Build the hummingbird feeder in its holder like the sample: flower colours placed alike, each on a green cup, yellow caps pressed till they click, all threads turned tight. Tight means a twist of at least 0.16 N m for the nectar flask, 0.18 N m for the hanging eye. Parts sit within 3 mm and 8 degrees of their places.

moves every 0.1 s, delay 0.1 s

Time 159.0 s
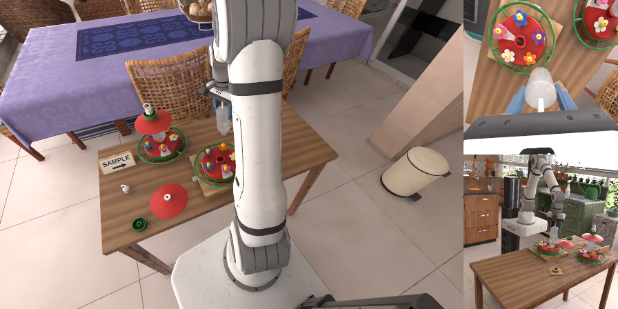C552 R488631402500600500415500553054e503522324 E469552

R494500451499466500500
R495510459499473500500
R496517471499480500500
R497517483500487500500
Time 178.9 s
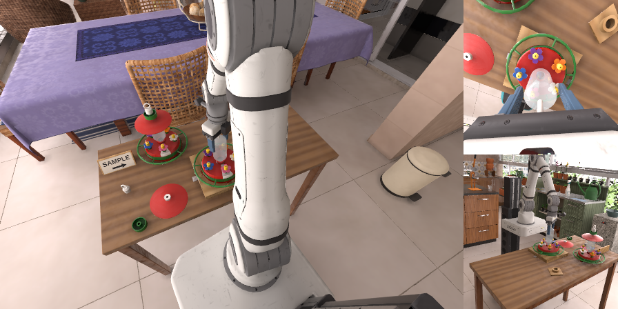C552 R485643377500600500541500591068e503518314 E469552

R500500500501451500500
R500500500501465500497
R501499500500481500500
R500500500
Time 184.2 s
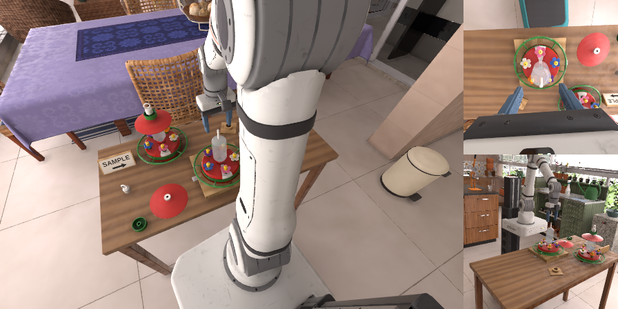C552 R485620377500600500411500454069e507514299 E469552

hold
hold
R495498496500498500500
R489496492500495500469
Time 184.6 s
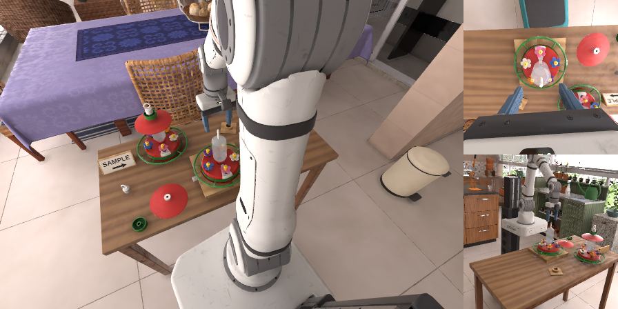C552 R485620377500600500411500454069e507514299 E469552

R480496485500490500500
R472499479500487500500
R468507476500486500500
R469516477500487500500
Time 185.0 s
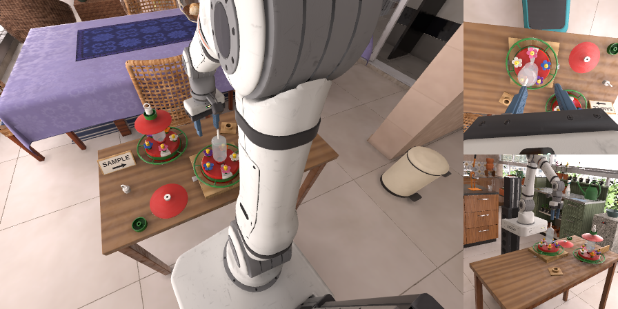C552 R475619370500600500419500441048e506513296 E469552

R471527479499487501500
R472535479499487501500
R472538479500488500500
R472538479500488500500
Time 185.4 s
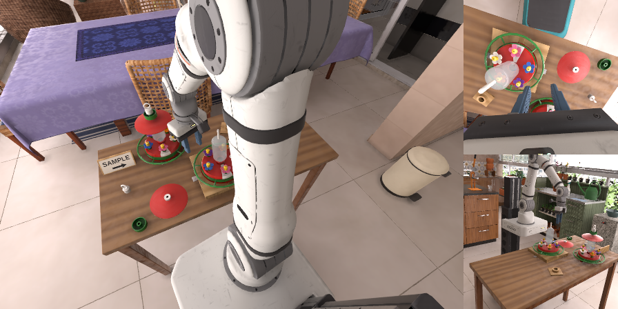C552 R463631360500600500432500426038e502514298 E469552

R472538479500488501500
R472539479500488501500
R472538479500487501500
R471538479500487501500
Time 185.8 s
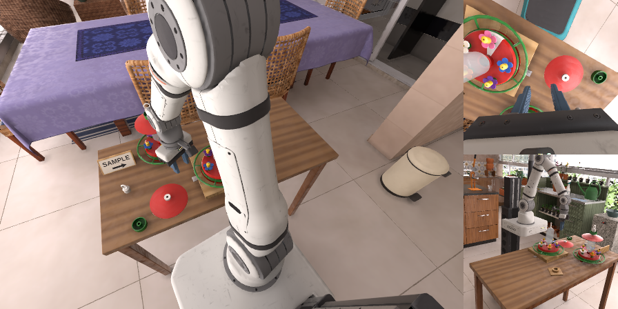C552 R450650350501600500449500414038e489518307 E469552

R472538479500488501500
R473537480500488500500
R476532482500490500500
R480526485500492501500
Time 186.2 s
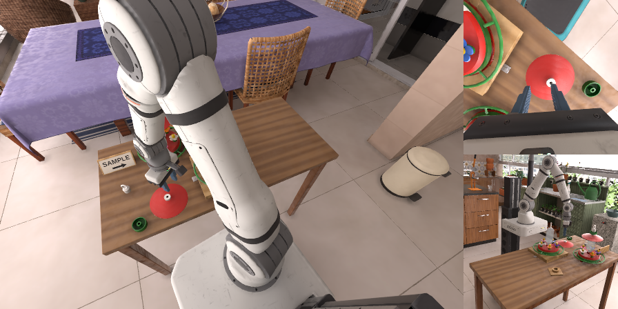C552 R438665342501600500464500407038e474525313 E469552

R487518490500494501500
R492511494500496501500
R496505498
hold
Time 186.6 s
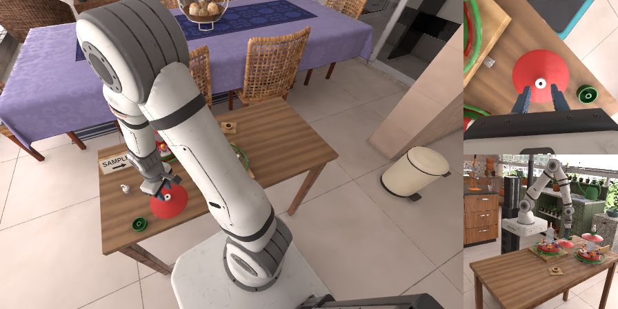C552 R434670339500600500470500404038e468528314 E469552

hold
hold
R500507500
R500515501
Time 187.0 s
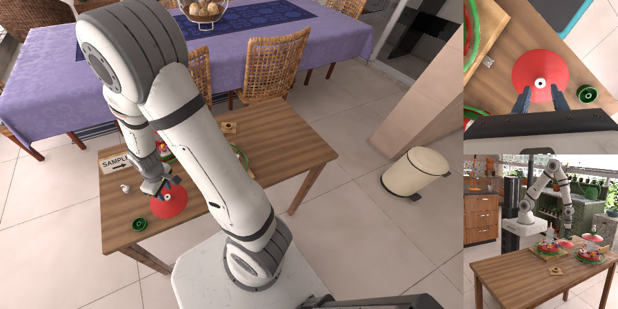C552 R434671339500600500470500405038e468528314 E469552

R500518501
R500517501
R500513500
R500508500500500500462
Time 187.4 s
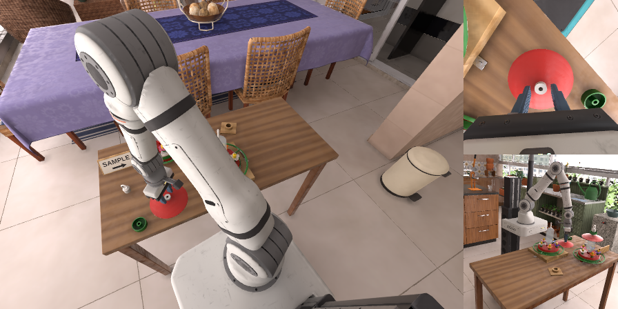C552 R434678339500600500470500405038e463532318 E469552

R500504500
hold
hold
hold
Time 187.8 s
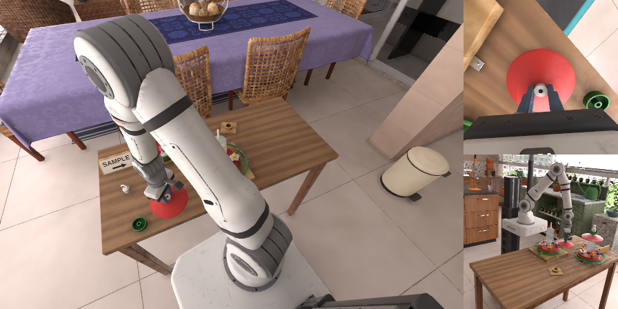C552 R434680339500600500470500405024e461534319 E469552

hold
R501498500
R502492501
R503484502500501500500
R510471506500503500500
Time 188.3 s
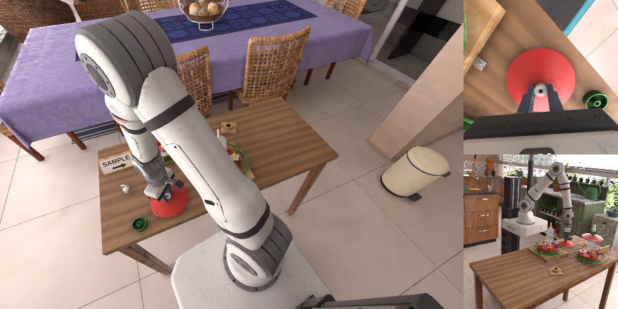C552 R435677339500600500470500405024e463533319 E469552

R517460512500505500500
R522454516500506500500
R523452517500507499500
R524452517499507499500
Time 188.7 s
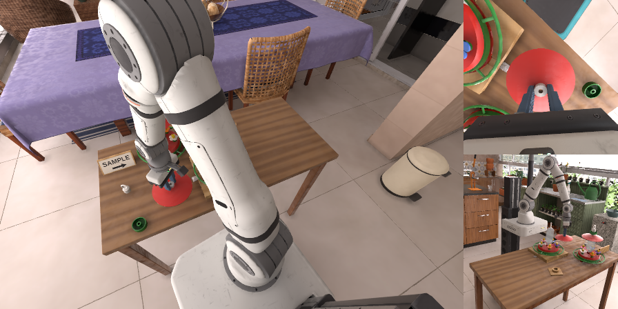C552 R443658346499600500462500408024e481521311 E469552

R525452518500507499500
R525452518500507500500
R524452518500507500500
R524452518500507499500
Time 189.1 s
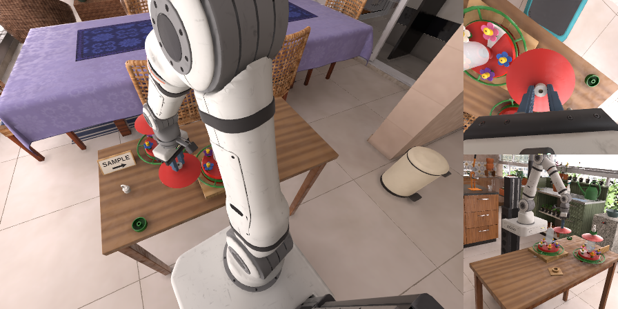C552 R452640352499600500453499411024e494516303 E469552

R524452518500507499500
R524453518500507499500
R524456518500507499500
R527468520500508499500
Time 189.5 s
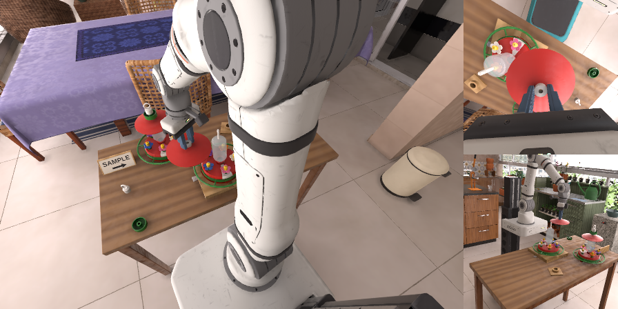C552 R462620360500600500445500417024e504513293 E469552

R530481523500509500500
R535492527500511500500
R538499529500512499500
R533505525500510499500
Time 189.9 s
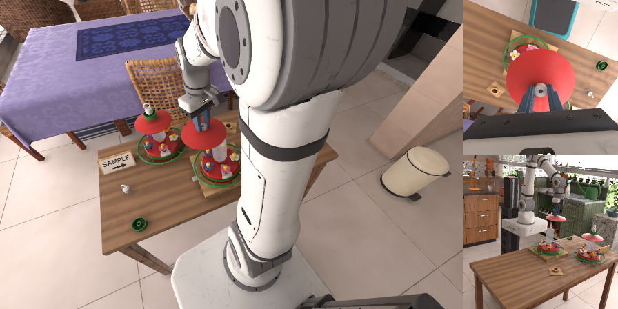C552 R478613372499600499431499427024e507513293 E469552

R524510518500507499500
R513512510
R505512504
R501508501501501500500
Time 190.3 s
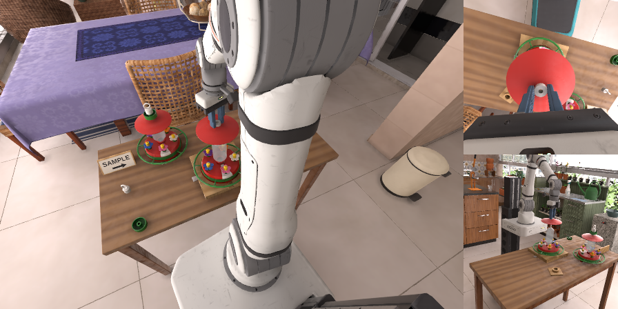C552 R484617376500600499427499432024e507514297 E469552

hold
R500500500500500500500
hold
R500501500
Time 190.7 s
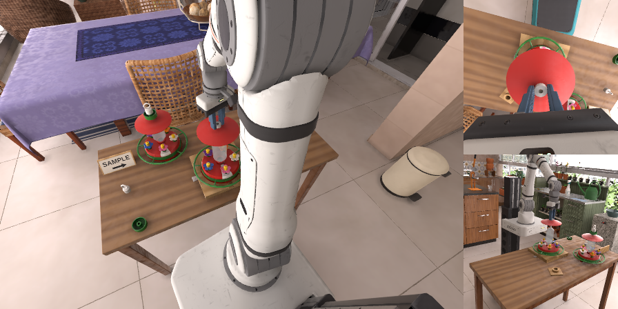C552 R485618377500600500427500432024e507514298 E469552

R500506500
R500510500
R500511501
R500508500
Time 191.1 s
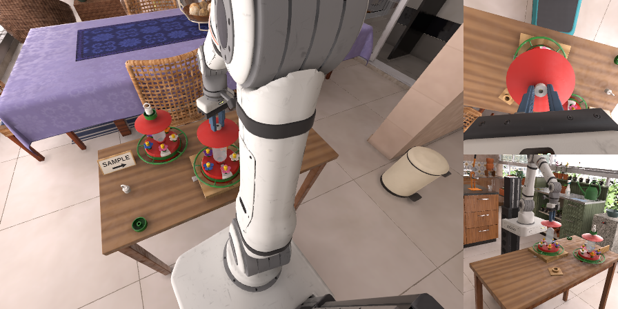C552 R485622377500600499427500432024e506514300 E469552

R500507500
R500508500
hold
R500502500
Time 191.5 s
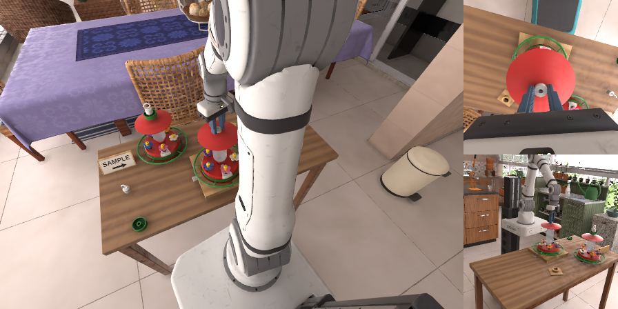C552 R485625377500600500427500432024e506514302 E469552

hold
hold
R500506500
R500512500
R500516500
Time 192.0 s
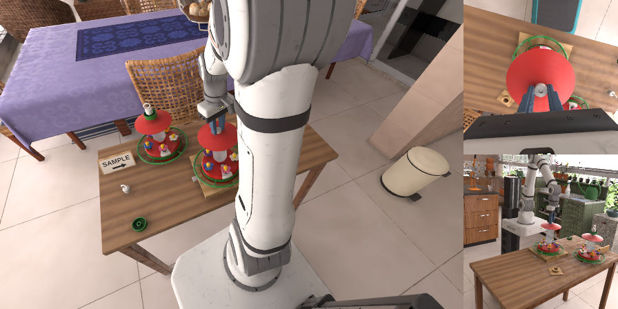C552 R484626377500600500427500432024e506515303 E469552

R500516500
R500513500
R500509500
R500504500
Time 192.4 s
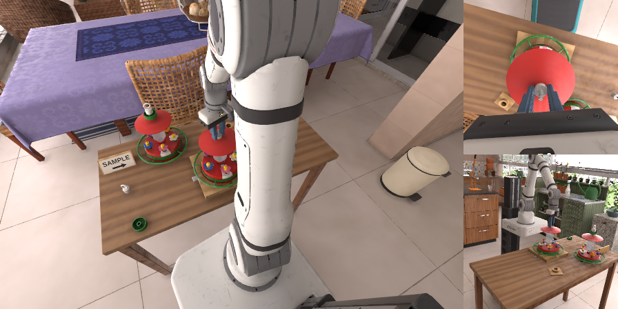C552 R484632377500600499427500432024e504515307 E469552

hold
hold
R500500500500500500511
R500499500
R500498500
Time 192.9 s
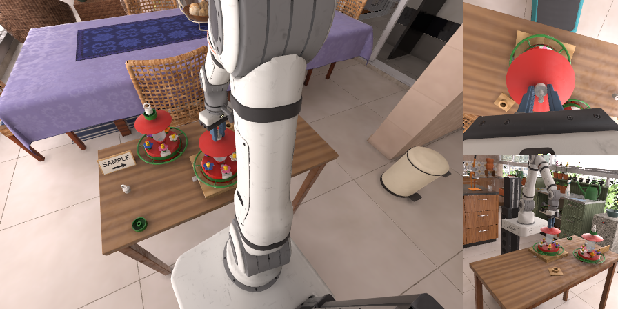C552 R484633377500600499427500432024e504516307 E469552

R500496500
R500490500
R500483500
R499474499
